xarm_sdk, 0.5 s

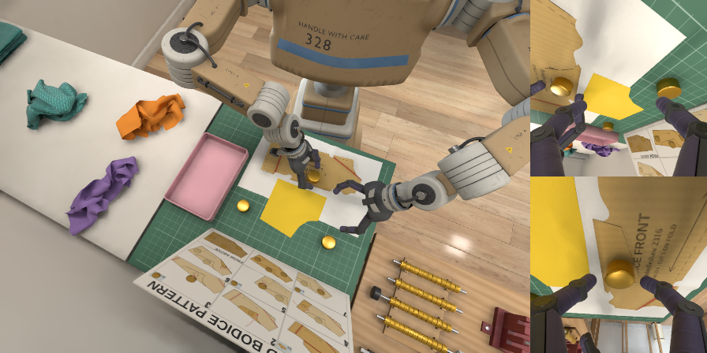R 407 2 810, 5 42 -91, -99 12 0, 52, tips 0 -35 146, 0 34 146. L 500 88 853, 8 -53 -85, 93 34 -12, 84, tips 0 54 146, 0 -47 147. Base. Camera 682 -25 1522, -31 -15 -94, -25 97 -7
right.set_servo_cartesian([406.8, 1.8, 809.9, -179.8, 24.9, -96.9])
right.set_gripper_position(354)
right.move_thumb(0.0, -35.0, 145.9)
right.move_index(0.0, 34.0, 146.3)
left.set_servo_cartesian([499.9, 88.0, 853.2, -171.9, 31.3, 114.4])
left.set_gripper_position(565)
left.move_thumb(0.0, 53.5, 146.1)
left.move_index(0.0, -46.9, 146.8)
base.move(0.0, 0.0, 0.0)

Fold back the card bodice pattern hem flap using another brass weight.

right.set_servo_cartesian([397.1, -56.0, 848.6, -181.6, 18.9, -105.3])
right.set_gripper_position(352)
right.move_thumb(0.0, -34.5, 146.0)
right.move_index(0.0, 34.8, 146.3)
left.set_servo_cartesian([545.4, 91.1, 850.5, -176.5, 34.8, 113.0])
left.set_gripper_position(416)
left.move_thumb(0.0, 41.6, 146.2)
left.move_index(0.0, -35.3, 146.3)
base.move(0.1, 0.0, 0.0)
